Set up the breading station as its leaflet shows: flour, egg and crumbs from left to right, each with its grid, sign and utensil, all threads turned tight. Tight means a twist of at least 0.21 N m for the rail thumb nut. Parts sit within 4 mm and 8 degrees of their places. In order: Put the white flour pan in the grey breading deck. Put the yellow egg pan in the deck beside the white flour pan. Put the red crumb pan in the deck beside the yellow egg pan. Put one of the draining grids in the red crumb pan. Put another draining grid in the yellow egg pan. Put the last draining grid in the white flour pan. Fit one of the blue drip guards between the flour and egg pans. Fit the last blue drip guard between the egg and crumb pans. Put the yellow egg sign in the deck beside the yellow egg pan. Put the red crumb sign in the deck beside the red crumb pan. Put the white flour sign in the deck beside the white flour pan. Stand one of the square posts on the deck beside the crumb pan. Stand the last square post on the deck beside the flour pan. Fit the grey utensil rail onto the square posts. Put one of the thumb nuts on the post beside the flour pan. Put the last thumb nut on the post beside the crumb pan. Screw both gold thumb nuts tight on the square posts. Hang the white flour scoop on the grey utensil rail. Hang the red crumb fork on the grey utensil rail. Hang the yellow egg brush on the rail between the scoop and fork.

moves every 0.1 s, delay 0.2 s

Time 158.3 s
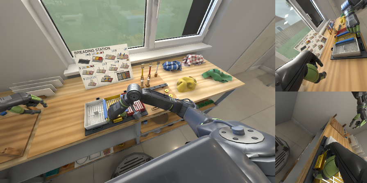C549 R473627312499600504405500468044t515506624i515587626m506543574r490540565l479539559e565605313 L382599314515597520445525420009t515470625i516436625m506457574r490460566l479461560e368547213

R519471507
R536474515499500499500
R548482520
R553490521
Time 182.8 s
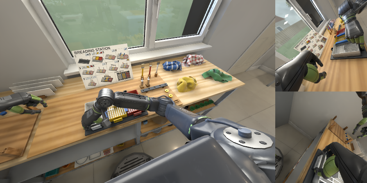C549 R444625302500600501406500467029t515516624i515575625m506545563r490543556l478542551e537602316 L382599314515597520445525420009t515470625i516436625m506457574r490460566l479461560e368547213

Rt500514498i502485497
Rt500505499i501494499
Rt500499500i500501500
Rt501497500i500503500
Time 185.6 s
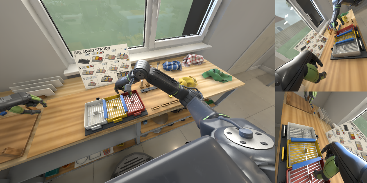C549 R483606347501600500410500544044t515506624i515587625m506544574r490540566l479539559e569593321 L382599314515597520445525420009t515470625i516436625m506457574r490460566l479461560e368547213

R539499544501520499500
R539499543501520499500
R538499543500520500500
R538500544500520500500
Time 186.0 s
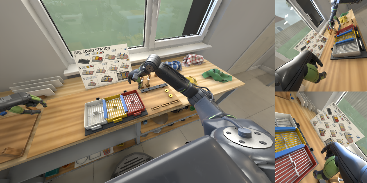C549 R500606366501600500427501569044t515506624i515587625m506544574r490540566l479539559e578590319 L382599314515597520445525420009t515470625i516436625m506457574r490460566l479461560e368547213

R537500542501519499500
R535503538501518499500
R529506533501516500500
R521510524501513500500
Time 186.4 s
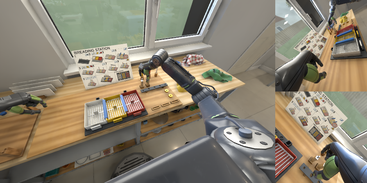C549 R516606384501600500451501587044t515506624i515587625m506544574r490540566l479539559e582587319 L382599314515597520445525420009t515470625i516436625m506457574r490460566l479461560e367547213

R513513514501509500500
R506510506501505500500
R502504501
hold
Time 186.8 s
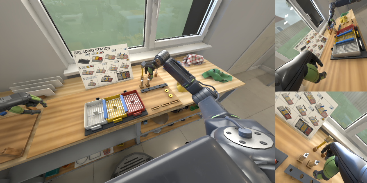C549 R524611393501600500467500594044t515506624i515587625m506544574r490540566l479539559e583587318 L382599314515597520445525420009t515470625i516436625m506457574r490460566l479461560e367547213

R501499499500500500500
hold
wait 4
R501505498t500504500i500496500
R502512497t500513500i500488500
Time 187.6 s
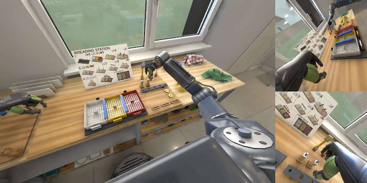C549 R524612394501600500467500595044t515506624i515587625m506544574r490540566l479539559e583588318 L382599314515597520445525420009t515470625i516436625m506457574r490460566l479461560e367547213

R502515498500501500500i500488500
R501513499t500511500i500489500
R500511499t500502500i500495500
R501508499t500501500i500497500
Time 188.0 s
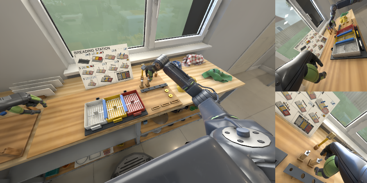C549 R525617393501600500468500595027t515518624i515576625m506544574r490540566l479539559e583590317 L382599314515597520445525420009t515470625i516436625m506457574r490460566l479461560e367547213

R501505499t500502500
Ri500495499
R501500499i500499500
Rt500505499i500495499m500500499
